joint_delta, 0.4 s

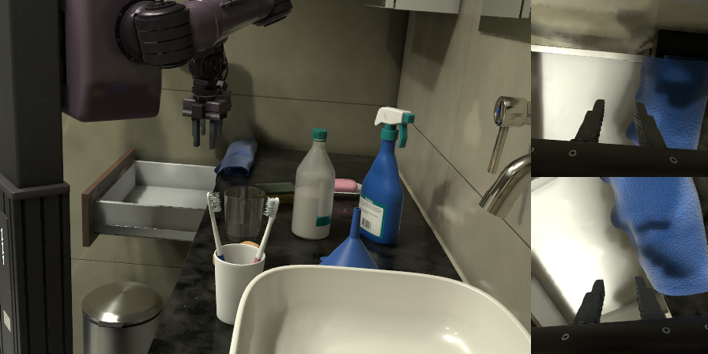R joints 105 -11 -110 88 -67 13 -20, 392 124 208, 5 1 -100, 49 -87 2, 36. L joints 109 44 -121 105 -72 0 19, 490 240 208, 10 10 -99, 76 -65 2, 36. Torso joints 728. Base. Camera -473 -1199 604, 61 74 -29, 78 -62 7

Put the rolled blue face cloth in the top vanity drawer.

R511508514505492513498500 L514496508499479517497500 B500500500
